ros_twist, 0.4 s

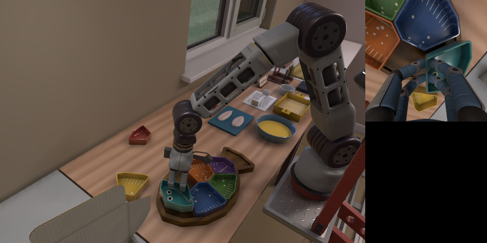R 633 381 75, -2 6 -100, -47 88 6, 0, tips 18 -6 145, 18 7 146, -18 7 146, -18 -6 146. Base. Camera 301 889 752, 45 -68 -58, -79 -60 8

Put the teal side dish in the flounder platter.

twist: {linear: {x: -0.010, y: -0.006, z: -0.058}, angular: {x: 0.00, y: 0.00, z: 0.00}}
gripper: {position: 0.000}
thumb: {thumb_x: 0.000, thumb_y: 0.000, thumb_z: 0.000}
index: {index_x: 0.000, index_y: 0.000, index_z: 0.000}
middle: {middle_x: 0.000, middle_y: 0.000, middle_z: 0.000}
ring: {ring_x: 0.000, ring_y: 0.000, ring_z: 0.000}
cmd_vel: {linear: {x: 0.000, y: 0.000}, angular: {z: 0.000}}
